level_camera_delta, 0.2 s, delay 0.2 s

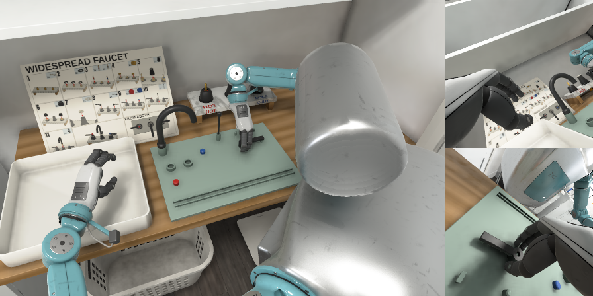R 84 682 748, 0 100 0, 15 0 -99, 36, tips 16 21 124, 21 72 125, 4 73 126. L -265 561 508, 15 52 84, 8 84 -53, 40, tips 15 -19 124, 21 -75 125, 4 -74 125. Base. Camera 709, 1 69 73, 100 -2 0

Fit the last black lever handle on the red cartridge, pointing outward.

R500501500500500500490t500505500i500496500m500494499 L500500500500500500501t500501500i500500500m500500500 B500500500
